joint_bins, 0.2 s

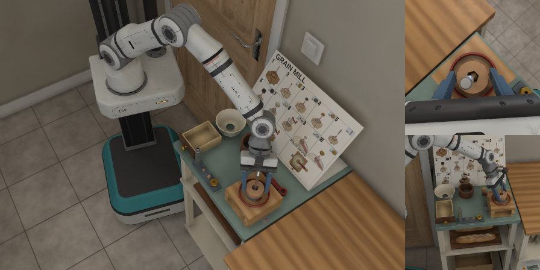R joints -35 44 85 -37 41 -97, 660 314 110, 43 -18 -88, -37 -93 0, 62. Torso joints 545. Base. Camera 1183 -17 1224, -56 17 -81, 28 96 0

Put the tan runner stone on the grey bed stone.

128 128 128 128 128 128 163 128 128 128 128
